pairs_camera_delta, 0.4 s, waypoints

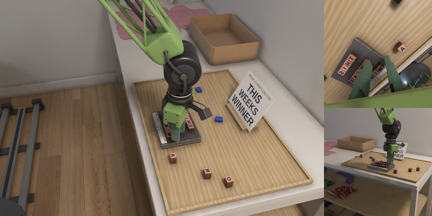R 47 80 824, 1 76 65, -40 60 -69, 30. Camera 651, -1 -76 -65

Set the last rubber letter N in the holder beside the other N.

position x=+21 y=+22 z=-25 rotation rx=-0.1 ry=-26.5 rz=-22.7
